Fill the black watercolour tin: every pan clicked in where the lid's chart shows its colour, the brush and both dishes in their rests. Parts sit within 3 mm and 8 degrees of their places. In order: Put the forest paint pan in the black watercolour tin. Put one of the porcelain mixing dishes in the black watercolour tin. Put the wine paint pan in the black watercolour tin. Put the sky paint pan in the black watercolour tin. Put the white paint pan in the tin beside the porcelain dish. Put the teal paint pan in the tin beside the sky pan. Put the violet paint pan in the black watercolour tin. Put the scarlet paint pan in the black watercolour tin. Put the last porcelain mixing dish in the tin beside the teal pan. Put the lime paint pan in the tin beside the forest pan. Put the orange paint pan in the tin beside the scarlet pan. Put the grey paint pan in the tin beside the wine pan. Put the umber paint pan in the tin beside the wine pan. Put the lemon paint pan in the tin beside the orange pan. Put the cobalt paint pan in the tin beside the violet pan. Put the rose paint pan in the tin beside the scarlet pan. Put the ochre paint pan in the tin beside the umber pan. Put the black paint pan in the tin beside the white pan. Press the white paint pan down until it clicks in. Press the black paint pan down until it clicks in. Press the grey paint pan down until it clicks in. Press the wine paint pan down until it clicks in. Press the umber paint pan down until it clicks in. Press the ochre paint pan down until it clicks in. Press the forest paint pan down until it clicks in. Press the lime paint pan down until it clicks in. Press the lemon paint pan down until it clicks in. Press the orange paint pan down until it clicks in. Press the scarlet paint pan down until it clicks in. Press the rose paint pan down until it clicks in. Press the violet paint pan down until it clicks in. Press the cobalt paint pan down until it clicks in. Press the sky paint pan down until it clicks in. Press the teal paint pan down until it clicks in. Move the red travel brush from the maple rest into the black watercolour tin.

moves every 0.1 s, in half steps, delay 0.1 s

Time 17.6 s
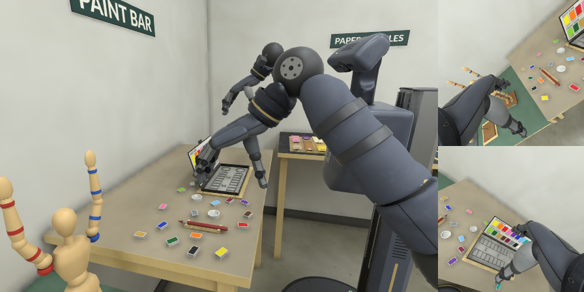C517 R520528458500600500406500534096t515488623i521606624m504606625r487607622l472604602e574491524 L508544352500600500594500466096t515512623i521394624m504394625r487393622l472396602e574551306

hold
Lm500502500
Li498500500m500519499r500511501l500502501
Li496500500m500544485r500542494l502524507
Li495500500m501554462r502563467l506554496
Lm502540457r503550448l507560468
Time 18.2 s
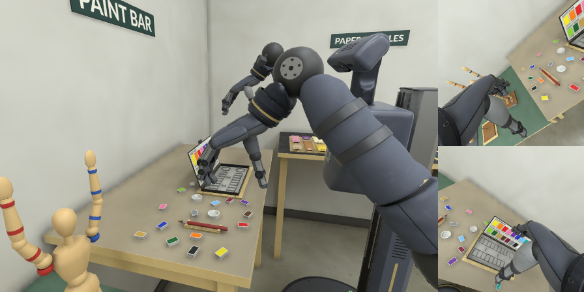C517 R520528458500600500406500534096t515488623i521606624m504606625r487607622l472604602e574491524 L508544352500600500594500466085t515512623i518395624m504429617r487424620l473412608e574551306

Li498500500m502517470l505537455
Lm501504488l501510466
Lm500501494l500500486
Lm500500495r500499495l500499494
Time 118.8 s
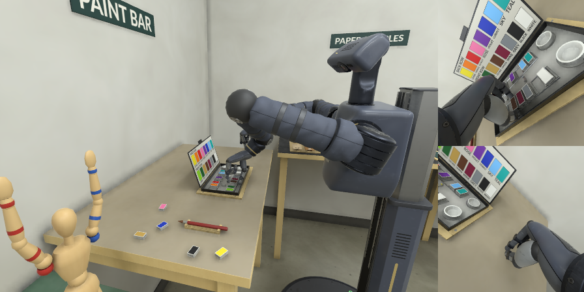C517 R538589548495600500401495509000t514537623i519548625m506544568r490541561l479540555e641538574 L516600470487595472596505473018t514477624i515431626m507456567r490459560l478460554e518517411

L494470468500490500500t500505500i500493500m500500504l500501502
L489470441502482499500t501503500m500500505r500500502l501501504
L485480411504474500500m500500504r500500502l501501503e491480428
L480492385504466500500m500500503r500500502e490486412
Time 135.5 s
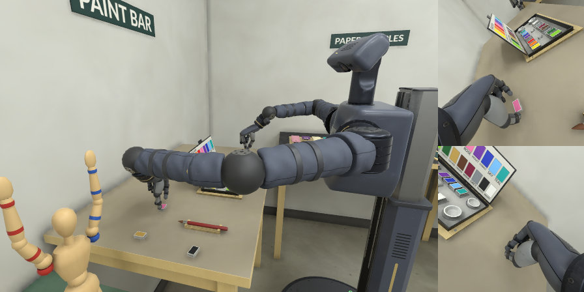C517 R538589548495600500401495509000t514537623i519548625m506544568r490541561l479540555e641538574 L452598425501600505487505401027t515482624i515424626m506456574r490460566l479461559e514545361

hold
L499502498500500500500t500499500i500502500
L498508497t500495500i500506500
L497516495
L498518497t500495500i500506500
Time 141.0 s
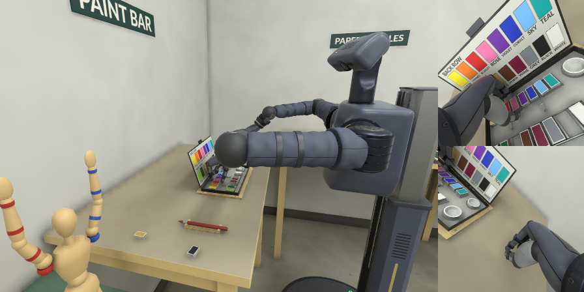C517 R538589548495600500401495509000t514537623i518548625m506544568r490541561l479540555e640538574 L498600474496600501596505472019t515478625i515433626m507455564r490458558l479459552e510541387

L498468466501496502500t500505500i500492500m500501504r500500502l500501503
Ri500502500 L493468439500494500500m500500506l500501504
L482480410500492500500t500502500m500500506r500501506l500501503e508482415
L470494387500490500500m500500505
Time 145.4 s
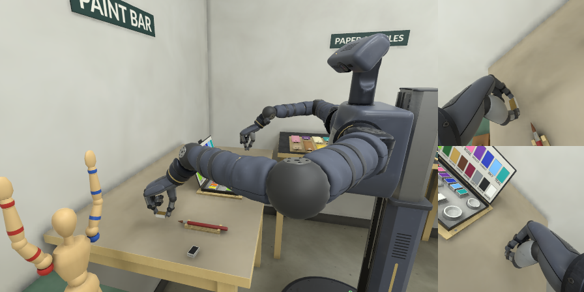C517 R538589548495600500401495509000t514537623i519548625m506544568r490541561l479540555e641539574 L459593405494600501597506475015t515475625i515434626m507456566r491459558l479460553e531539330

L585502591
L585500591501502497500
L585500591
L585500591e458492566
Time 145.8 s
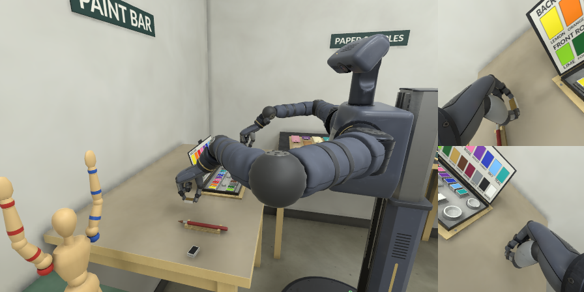C517 R538589548495600500401495509000t514537623i519548625m506544568r490541561l479540555e641539574 L478593425495600501596505474015t515475625i515434626m507456564r490458558l479459552e525538338

L583500592e456490581
L583500592e457494590
L584502589e462498599
L583502588500502500500e469498609
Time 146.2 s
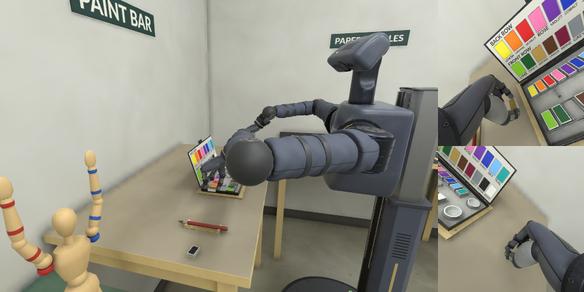C517 R538589548495600500401495509000t514537623i519548625m506544568r490541561l479540555e640538574 L497593445495600502596505474015t515475625i515434626m507456564r490458558l479459552e516537355

L578506584e475504607
L564508569e484506592
L547512549
L526512526
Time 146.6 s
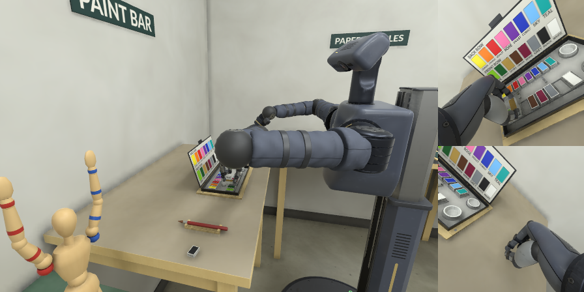C517 R538589548495600500401495509000t514537623i519548625m506544568r490541561l479540555e640538574 L512595462495600501596505473015t515475625i515434626m507456564r490458558l479459552e510537377

L511510510
hold
hold
hold
hold
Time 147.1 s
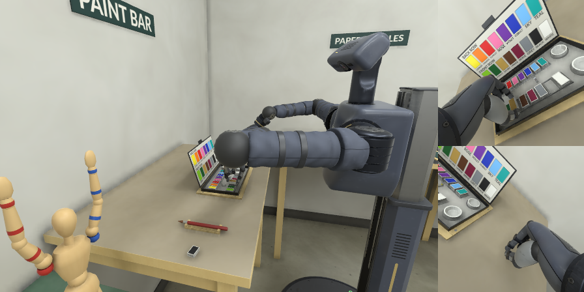C517 R538589548495600500401495509000t514537623i519548625m506544568r490541561l479540555e640538574 L515597465495600501596505473015t515475625i515434626m507456564r490458558l479459552e510539383

L500500500
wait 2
L501508502500502500500
L501518502500504500500
L501518502500504500500
L500514500
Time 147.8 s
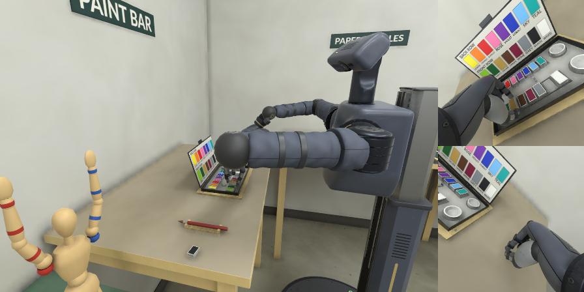C517 R538589548495600500401495509000t514537623i519548625m506544568r490541561l479540555e641538574 L515599465495600502596505472015t515475625i515434626m507456564r490458558l479459552e510540383

L500508500
hold
L500502500
hold
Lt500493499i501507499
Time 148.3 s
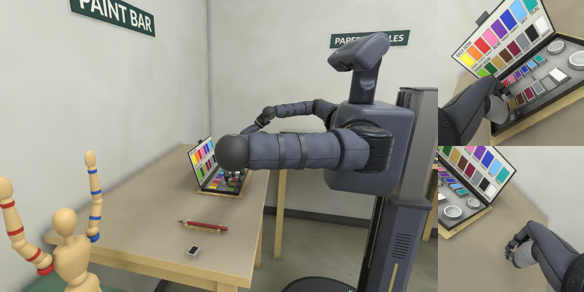C517 R538589548495600500401495509000t514537623i519548625m506544568r490541561l479540555e641538574 L515600465495600502596505471014t515474625i515434626m507456564r490458558l479459552e510541383

L500500500t500498500i500502500
Lt500501500i500499500
Ri500502500 L500500500t500502500i500498500
L500498500t500503500i500497500
L500486496500498500500t500504500i500496500
L496474490500496500500t500506500i500492500m500501504r500500502l500500502
L491470470500488500500i500494499m500500506l500501503
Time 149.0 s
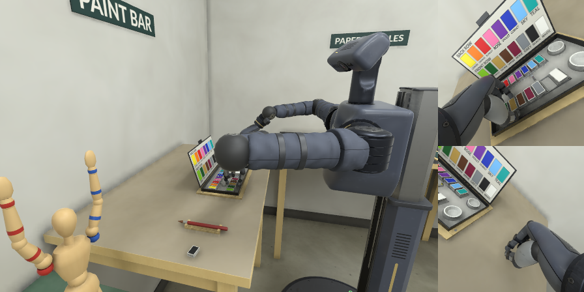C517 R538589548495600500401495509000t514537623i519548625m506544568r490541561l479540555e641538574 L515599465495600502596505472020t515478625i515430626m507456564r490458558l479459552e510541383

L482472445500476500500m500500506r500501506e504480460
L472482416500462500500m499500506l501502503e506484442
L463492396500454500500r500501505l501501503e511496427
L460498383498450501500r500500502e516502419
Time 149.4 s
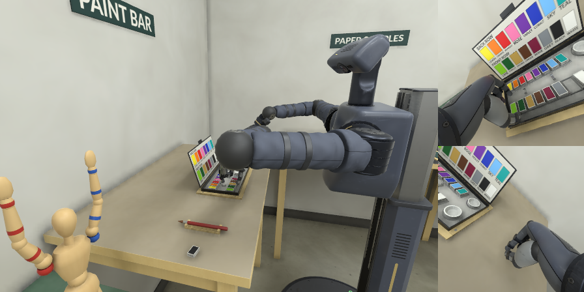C517 R538589548495600500401495509000t514537623i519548625m506544568r490541561l479540555e641539574 L511594453495600501599505489027t514482625i515424625m506457572r490459563l478461556e511537374

L460502379497448499500r500500502l500500502e521504416
L460500379499446498500e528504417
L458500380500446500500e534502418
L459500382498446501500l500500501e535506424
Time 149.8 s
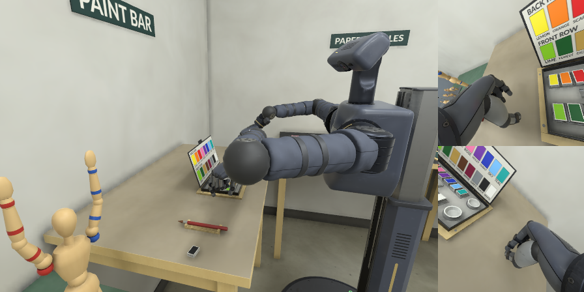C517 R538589548495600500401495509000t514537623i519548625m506544568r490541561l479540555e641538574 L502593427495600499596505529027t514483625i515424625m506457574r490460566l479461559e516538355

L458498380498446501500e539504431
L460502379498448501500e543504429
Re498498501 L461502381499448498500e545504439
L460504383499448498500e542502446
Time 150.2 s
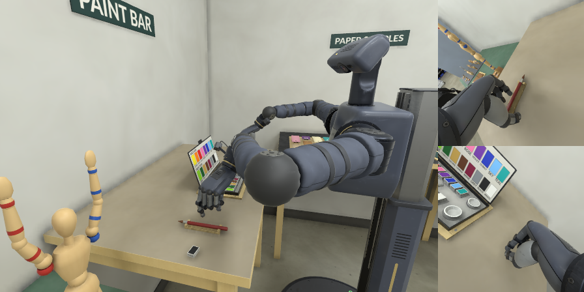C517 R538589548495600500401495509000t514537623i519548625m506544568r490541561l479540555e641538574 L493593400496600497576505564027t514483625i515424625m506457574r490460566l478461560e525539338

L462508389498450501500e536506459
L470510410498460501500
L478516434498472501500
L487516463498484501500
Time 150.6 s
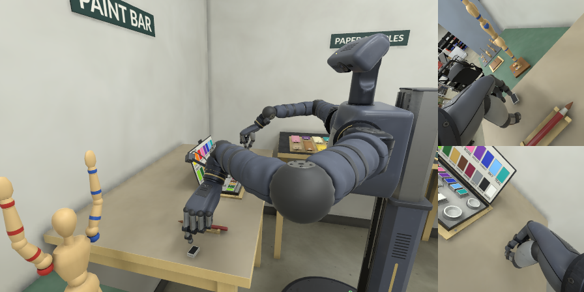C517 R538589548495600500401495509000t514537623i519548625m506544568r490541561l479540555e641539574 L485595376498600496548505587027t514483625i515424625m506457574r490460566l478461560e533540328

L494512487500492500500
L499506498500498500500
hold
hold
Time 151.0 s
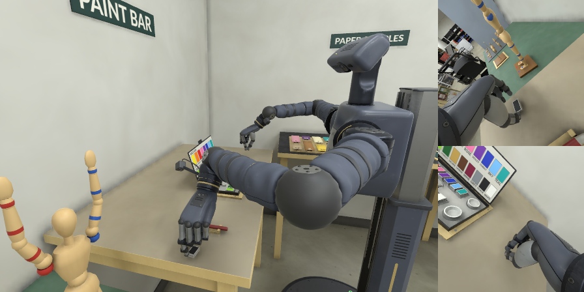C517 R538589548495600500401495509000t514537623i519548625m506544568r490541561l479540555e641539574 L484598371498600495541505591027t514483625i515424625m506457574r490460566l478461560e535541327

hold
hold
hold
L500508500t500494499i500505500
L502518499
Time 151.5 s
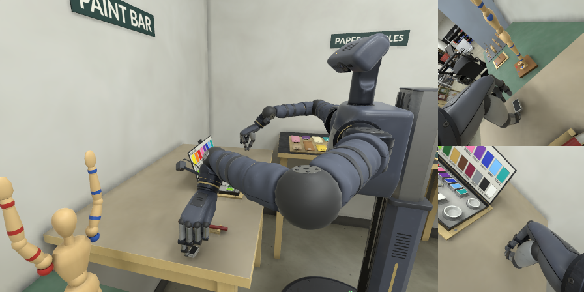C517 R538589548495600500401495509000t514537623i519548625m506544568r490541561l479540555e641539574 L484598371498600495541505591027t514483625i515424625m506457574r490460566l478461560e535541327

L502520499
L500514500t500497500i500504500
Lt500497500i500504500
L500502500i500504500
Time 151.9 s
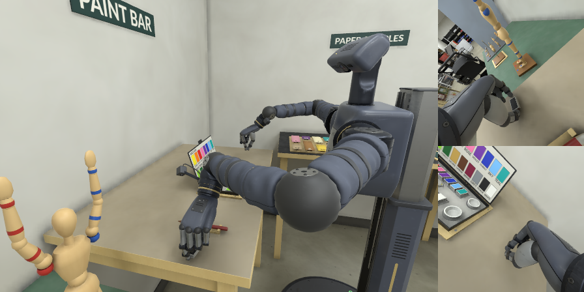C517 R538589548495600500401495509000t514537623i519548625m506544568r490541561l479540555e641539574 L484602371498600495541505591018t515476624i515429625m506457574r490460566l478461560e534542327

Lt500497500i500505500
Lt500497500
Lt500501500i500501500
L500498500t501497499i501504499r500500499l501500499
L501492502500502500500t501494499i501507498m500500497r500500497l501500497
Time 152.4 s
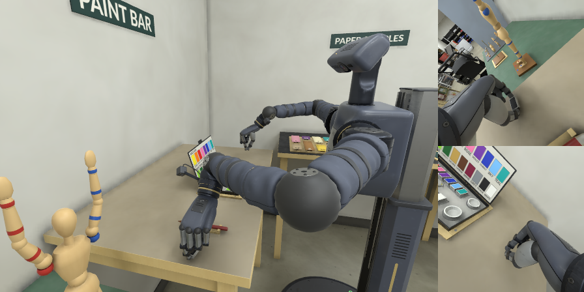C517 R538589548495600500401495509000t514537623i519548625m506544568r490541561l479540555e641539574 L484602371498600495541505591016t515475624i515432626m506457574r490460566l478461560e534542327

L503476508t501493499
L506464517500506500500m501500497r500500497l501500497
L516464544500516500500m501500497r500500497l501499497
L525474574500526500500m500500497r500500497
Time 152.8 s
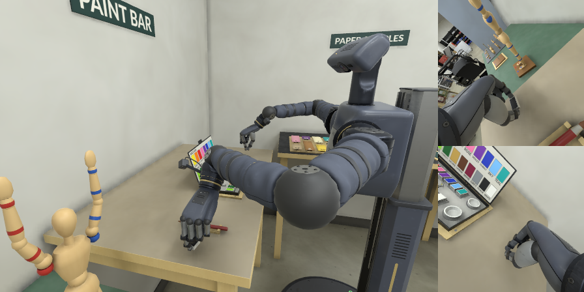C517 R538589548495600500401495509000t514537623i519548625m506544568r490541561l479540555e641539574 L485596374498600495545505589014t515474624i516433625m506457570r490460563l479461556e534541327

L532486600500534500500m500500497r500500497l500499498e460486549
L536496619500540500500e450470567
L540500626500544500500m500500497r500499498l500499499e448450579
L543500626500544500500e451446592
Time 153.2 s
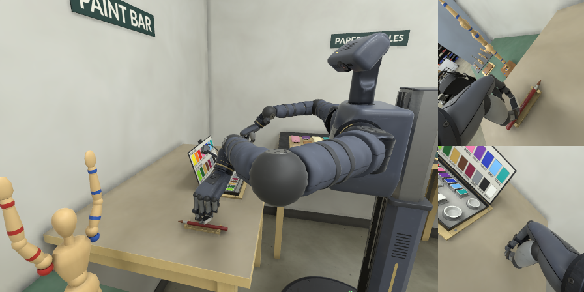C517 R538589548495600500401495509000t514537623i519548625m506544568r490541561l479540555e641538574 L492594397496600496568506573014t515474624i516433625m507457567r490460560l479460553e526537337

L543498626500544500500e456454596
L540498626502544499500m500499499r500499499l500499499e465460602
L540500626502544499500e470472603
Ri500502500 L540500626502544499500e476486602
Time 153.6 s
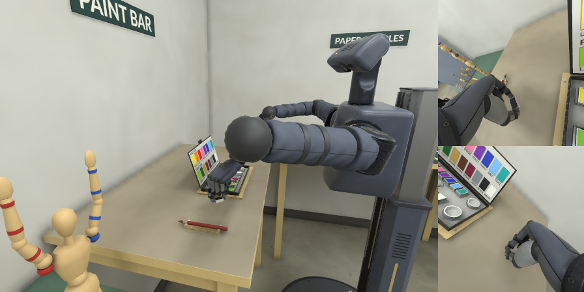C517 R538589548495600500401495509000t514537623i519548625m506544568r490541561l479540555e641539574 L501593425495600497588506547015t515474624i515433625m507456564r490458558l479459552e516527359

L540500626502544499500e484494604
L542500625500544500500e491498602
L543500626500544500500e497500601
L540500626502544499500e503502592
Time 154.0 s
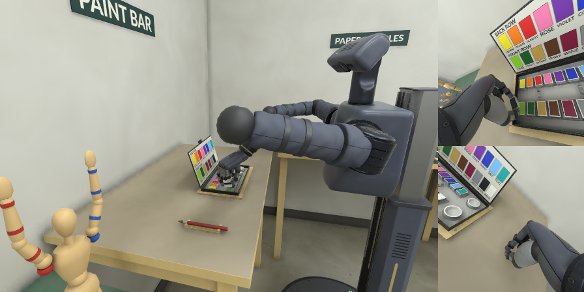C517 R538589548495600500401495509000t514537623i519548625m506544568r490541561l479540555e640539574 L510594454495600498599506514015t515474624i515433625m507456564r490458558l478458552e512524382

L539502624502544499500e507504583
L537504616502542499500e509522579
L530508594503534501500e509526563
L521512567503524501500e509516544
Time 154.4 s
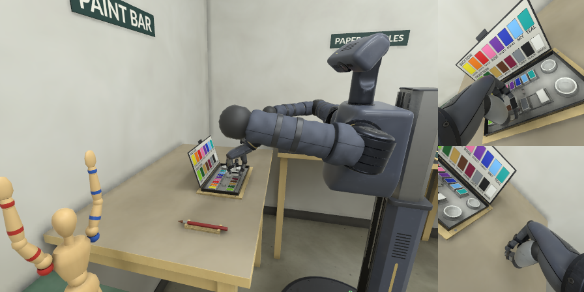C517 R538589548495600500401495509000t514537623i519548625m506544568r490541561l479540555e641538574 L519594481495600500598505482015t515474624i515433625m507456564r490458558l478458552e513526403

L510512539503514501500
L504510514502506499500
hold
L499502498
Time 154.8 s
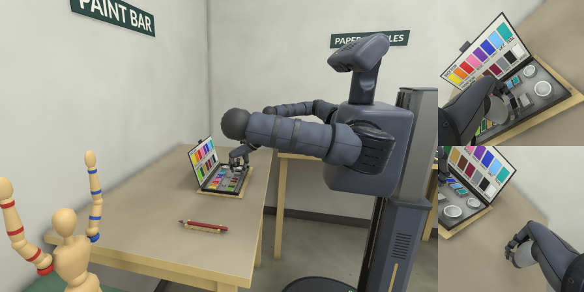C517 R538589548495600500401495509000t514537623i519548625m506544568r490541561l479540555e641539574 L521597488495600501596505473015t515474624i515433625m507456564r490458558l478458552e514529410

hold
hold
hold
L499508498500502500500
L497516499
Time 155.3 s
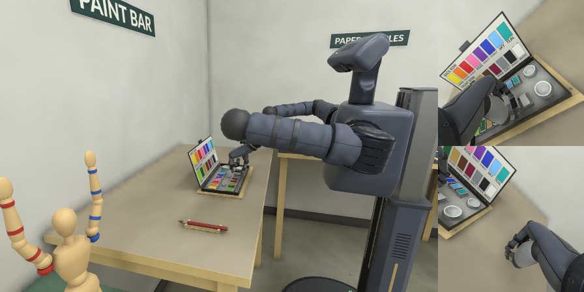C517 R538589548495600500401495509000t514537623i519548625m506544568r490541561l479540555e641539574 L521597488495600501596505473015t515474624i515433625m507456564r490458558l478458552e514529409

L497518499
L500514500
hold
L500502500
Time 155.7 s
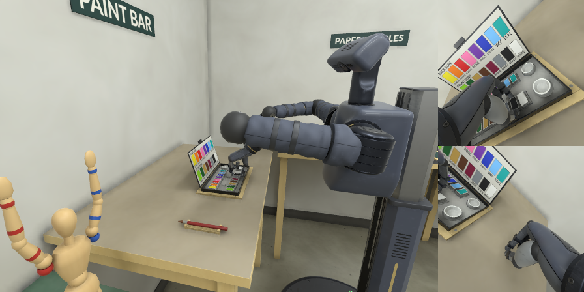C517 R538589548495600500401495509000t514537623i519548625m506544568r490541561l479540555e641539574 L521601488495600501596505472015t515475624i515434625m507456564r490458558l478458552e514532409

L500502500
hold
Lt500494499i500504500
L500500500t500498500i500501500
Lt500501500i500499500
Lt500503500i500498500
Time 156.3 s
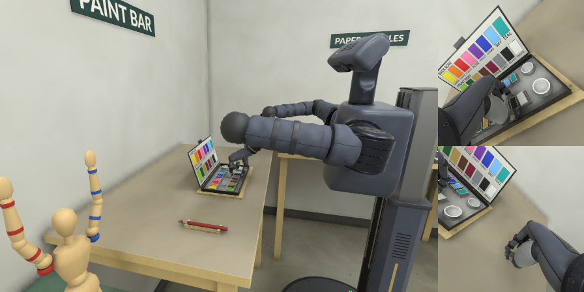C517 R538589548495600500401495509000t514537623i519548625m506544568r490541561l479540555e641539574 L521600488495600501596505472016t515475624i515433625m507456564r490458558l478458552e514532410

L499498498t500504500i500497500
L498486497
L496474490500496500500i500498500m500501503r500500502l500501502
R499500494500502500500 L491470470500486500500i500498500m500500506r500502503l500502504
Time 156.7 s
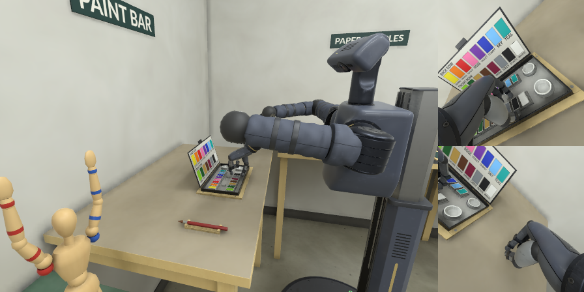C517 R538589548495600500401495509000t514537623i519548625m506544568r490541561l479540555e641539574 L520599487495600501596505473021t515479624i515430625m507456564r490458558l478458552e514531409

R495500484 L481470443500476500500i500498500m500501507r500503504l500500503e495478465
R488502458501504497500 L470480413500464500500m500500506r500502503l500501504e490480443
R479506433500506496500 L465492390500454500500l501502503e488490427
R472508409500508496500 L460500379500450500500m500500502r500500502l501501503e490502424
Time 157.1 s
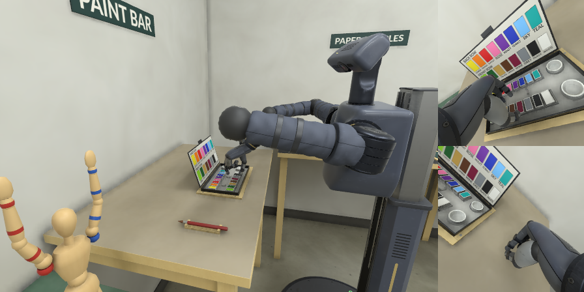C517 R536590542496600500401496512000t514537623i519548625m506544568r490541561l479540555e637538574 L516593473495600501600505495022t515479624i515428625m507457572r490461563l478460557e512527401

R467508393500510496500 L457502374498448501500e494500419
R465508387500510496500 L457502374497446499500r500500502e502478416
R465508387500512496500 L457500374497446499500r500499501l500500501e508476415
R466508389500512496500 L460500374498446501500r500499501e514476416
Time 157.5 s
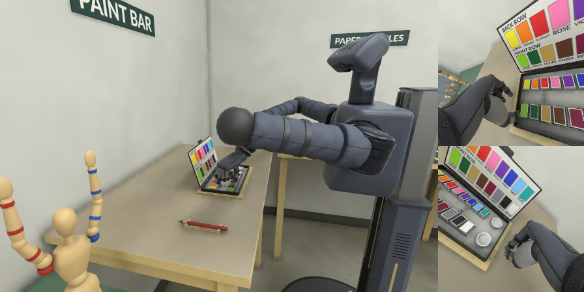C517 R529592519500600500402500519000t514537623i519548625m506544568r490541561l479540555e614534573 L506593445495600499594505534022t515479624i515427625m507457574r491461565l479461559e511525382

R468510395498510497500 L459500373500446500500r500499501e521476416
R475512414498508497500 L457498374499446498500e523492413
R483512438499506498500 L458500375497446499500e524508414
R491510466 L459500377498446501500m500499501e529512414
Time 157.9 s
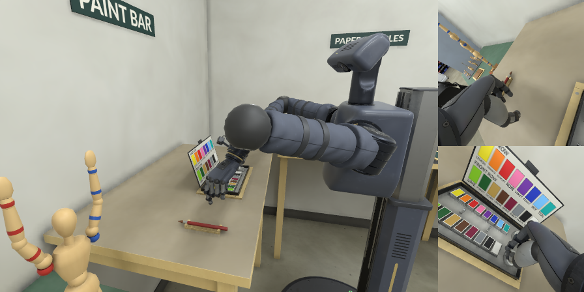C517 R523594498502600500403502526000t514537623i519548625m506544568r490541561l479540555e589533562 L498593417497600497572505569022t515479624i515427625m507457574r491460566l479461560e516521362

R495506489500502500500 L459498377498448501500e534514418
R499504498 L463500384498452501500e534514430
L466500396500456500500
L474500424500466500500
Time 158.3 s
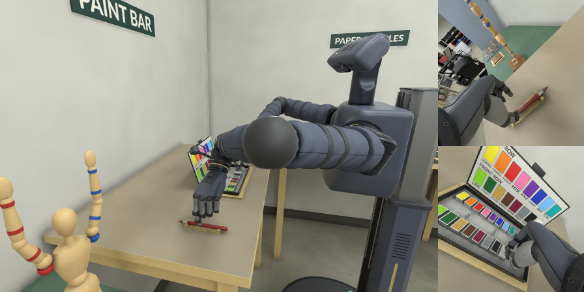C517 R522596495502600499404502527000t514537623i519548625m506544568r490541561l479540555e583533559 L489593390498600496541505591022t515479624i515427625m507456574r491460566l479461560e523524344

L484500456497480499500
L493498481497492499500
L497498495
hold
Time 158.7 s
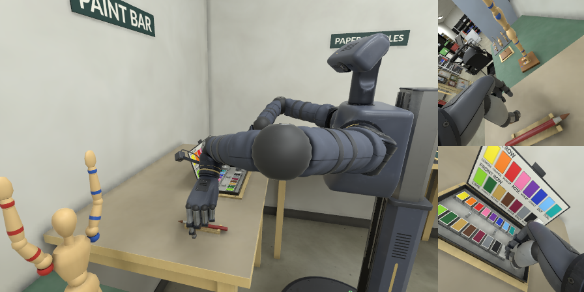C517 R522596495502600499404502527000t514537623i519548625m506544568r490541561l479540555e583533559 L486593381499600495528505596022t515479624i515427625m507456574r491460566l479461560e527527338

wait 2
Lt500504501i499495501
Lt500514502i499484502
Lt500524501i500474500
Lt501527498i501475497
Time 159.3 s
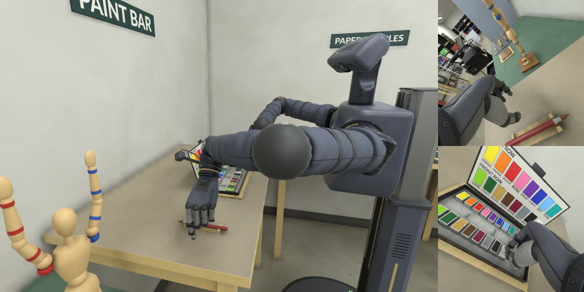C517 R522596495502600499404502527000t514537623i519548625m506544568r490541561l479540555e583533559 L486593381499600495528505596031t515484626i514420627m507456575r491460566l479461560e527527338

Lt500519496i501484496
hold
Lt500504499
hold
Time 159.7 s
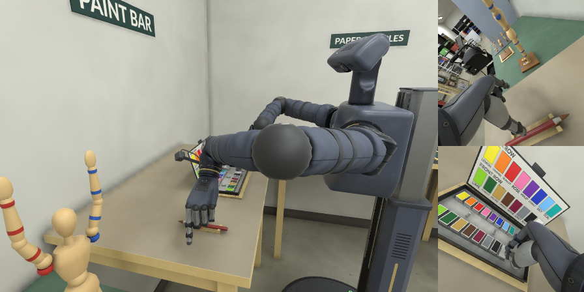C517 R522596495502600499404502527000t514537623i519548625m506544568r490541561l479540555e583533559 L486593381499600495528505596069t515511623i515398625m507456575r491460566l479461560e527527338

Lt500492502i500503501
R502502499 Lt500484501i500511500
R501508502 Lt500485500
R501530502 Lt500489495i500508496
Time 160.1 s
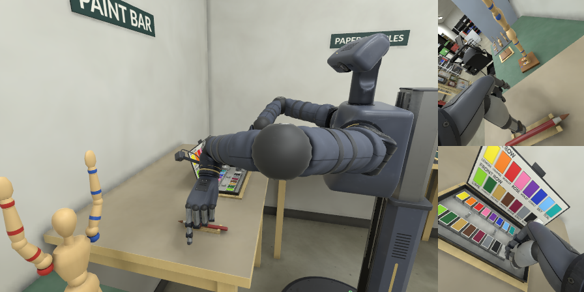C517 R522596495502600499404502527000t514537623i519548625m506544568r490541561l479540555e583533559 L486593381499600495528505596059t515504625i515404626m507456575r491460566l479461560e527527338

R500550500 Lt500491489i500510485
R500540500 Lt501489484i501512483
R503536501t502508499i500500499m500500499r500500499l500500499 L498502501500498500500t501490487i501510487
R501512502i500498499m500500498r499501498l500501498e499496498 Lt501488492i501510495
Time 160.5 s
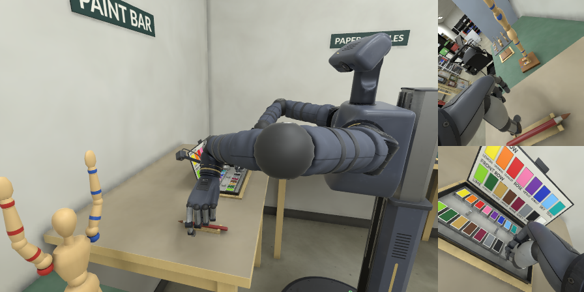C517 R522599495500600499404500527000t513537622i519547624m506544568r490541561l479540555e583536559 L487593381498600495528505596035t516488614i516420612m507456575r491460566l479461560e527526338

R502486499t502508499m500500497r499501498e498480497 Lt501490497i501510499
R493480478i500497499r500501498l500501498 Lt501488499i501512500
R490488457t502508498 Lt501492500i501505500
R493522466i500496498r500500499 Li500504500
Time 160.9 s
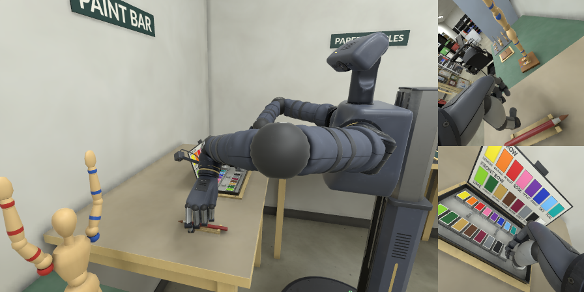C517 R521597493503600499404503527000t513539623i519548625m506544565r490542559l478541553e581534558 L486593381499600495528505596015t517475606i517433608m507456575r491460566l479461560e526526338

R495548489t502508498m500501499 Lt500500501i500501500
R499540503 Lt499505499i501504499m500500498r499500499l500500499
R503536508 Lt499502500i500501500m499500500r499500500l501500500
R498512508e503498501 Li500501500l501500500
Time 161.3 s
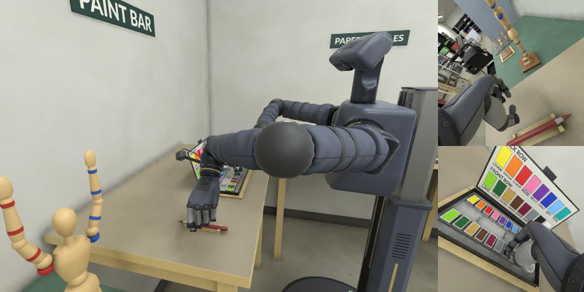C517 R521599488501600499404501527000t511540623i518547624m506545564r490542558l478541552e577536555 L487593381498600495527505596010t517471607i518437608m507456574r490460566l479461560e526526338

R498486504e503482501 Lt500496499i500502499m500500499r500500499l500500499e502502499
R494482483r500500499e485482483 Lt501498500i499500500m501500500r500500501l499500500
R489488460t504509499i500496499e466490467 Lt500498499i500502499r501500500l500500499
R493520466 L503500498t500499501i500499501m500500501r500500501l500500501
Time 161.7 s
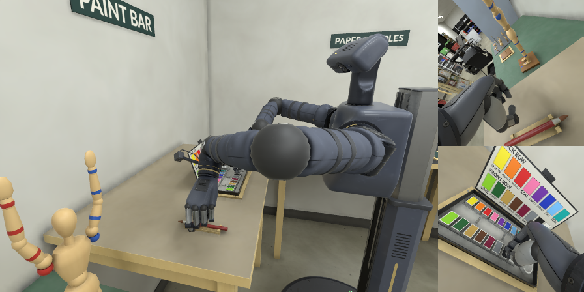C517 R520597487503600499404503527000t512539624i518547624m506545564r490542558l478541552e576533553 L486593381499600495528505596008t517470606i518439607m506456573r490460565l478461559e527527338

R497546488t504506499i500498499m500499501r500500501l501499501 Lt500499500
R501540502i500497499m500499503r500499503l501499502
R501536506t506508498i501494498m500499503
R500514504m500500501r500500501 Ll501500500
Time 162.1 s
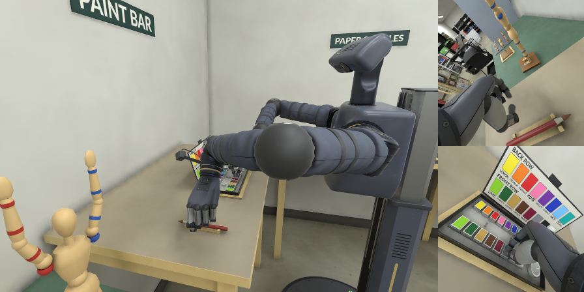C517 R519599482500600499404501527000t510541624i518549625m506544566r490542559l479541553e572535550 L487593381498600495527505596007t517469606i518438608m506456574r490460566l478461560e527526338

R499488503t505505499i500496499r500501499l500500499
R493482481t504503499i499498499m500500501r500500501l500500501
R491488459t504502500i499499500m500500503r500499502l500499502e469486465
R493520466t504502500m500500504r500499504l501499503
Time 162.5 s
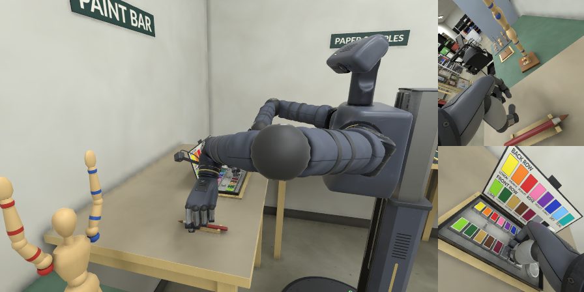C517 R518597481503600499404503527000t511540624i517549625m506544567r490542559l478540554e571534549 L486594381499600495528505596007t517469606i518438608m506456574r490460566l479461560e527527338

R495548489t504504499i500498499m500500504l501499503
R499540503t504508498i501493498m500500499r500500499l501500500
Rt506509498m500500497r500500497l500501498
R500514507
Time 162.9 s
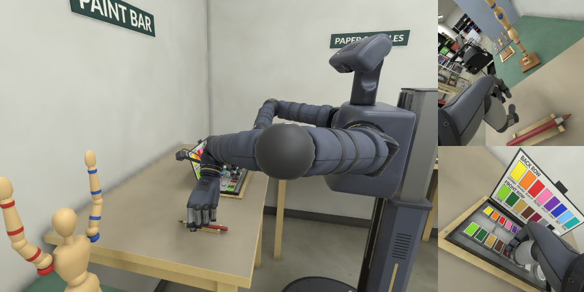C517 R517599476501600499404501527000t510540624i517550625m506544571r490541563l479539557e568535545 L487593381498600495527505596007t517469606i518438608m506456574r490460566l479461560e527526338

R499488503m500500497r500500497l500500498
R491482482m500500497r500501498l500501498
R489488460r500501498l500501498
R493520466m500501498e477506474
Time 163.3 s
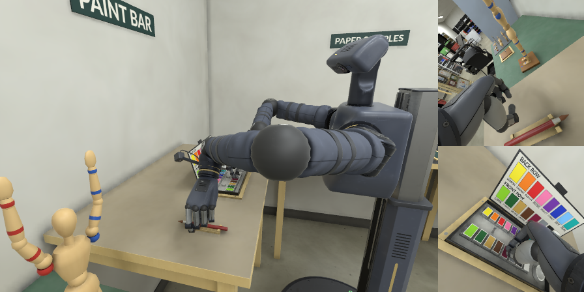C517 R516597475503600499404503527000t511541624i517549625m506544566r490541559l478540554e567534544 L486594381499600495528505596007t517469606i518438608m506456574r490460566l479461560e527527338

R497548488r499501499
R501540502l500500499
hold
R501514506
